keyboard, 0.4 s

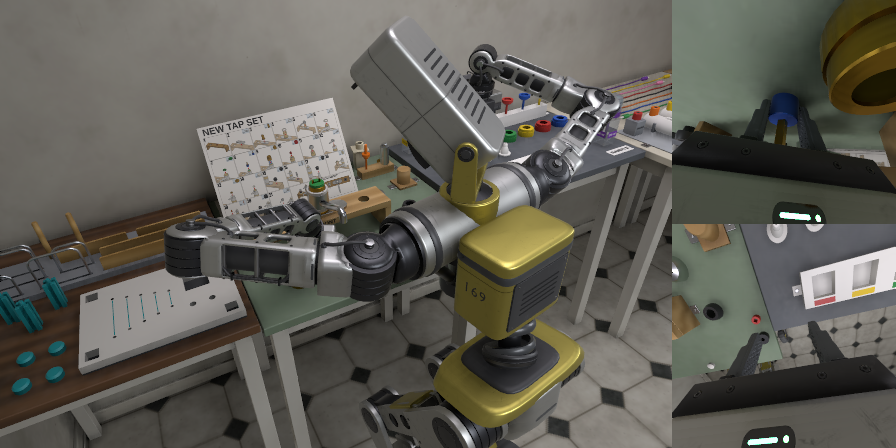R 338 555 1192, 0 100 1, 92 0 40, 65. L -101 734 953, 8 87 49, -99 0 15, 37. Base. Camera 1535, -5 56 83, 100 8 0

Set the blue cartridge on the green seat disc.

L> a16 r18 s16 x6
